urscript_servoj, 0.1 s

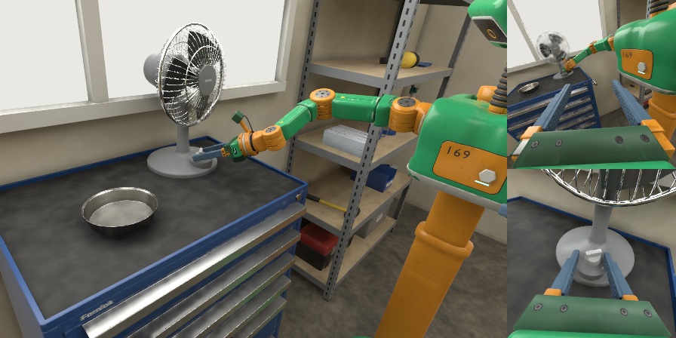R joints 66 82 -87 84 16 -61 -79, 395 -602 160, 38 -83 -41, -91 -42 1, 47. L joints 55 56 -43 83 -25 92 -83, 317 98 307, -31 -95 -7, -94 32 -10, 80. Torso joints 841. Camera 929 51 538, -69 -58 -44, -68 73 10
servoj([1.1492, 1.4362, -1.5123, 1.4625, 0.2818, -1.0718, -1.3831]) # right
rq_move(105) # right
servoj([0.9654, 0.9744, -0.7564, 1.4542, -0.4311, 1.6039, -1.4421]) # left
rq_move(0) # left
set_torso([0.841])

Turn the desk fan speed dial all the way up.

servoj([1.1142, 1.5601, -1.5285, 1.5171, 0.2430, -0.8407, -1.3968]) # right
servoj([0.9664, 0.9737, -0.7568, 1.4532, -0.4320, 1.6037, -1.4417]) # left
